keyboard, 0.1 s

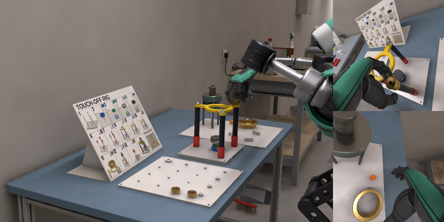R 399 464 2108, 15 95 -29, -43 33 84, 96, tips 15 -25 116, 21 119 116, 4 120 117, -12 120 114, -28 115 94. L 301 372 1735, 0 100 -1, 96 0 29, 42, tips 15 -18 124, 23 -75 126, 6 -75 125, -10 -40 66, -21 -39 60. Base. Camera 587, 0 24 97, 100 -1 0

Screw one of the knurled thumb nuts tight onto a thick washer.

L> f2 x9 index 0 1 0 middle 0 1 0
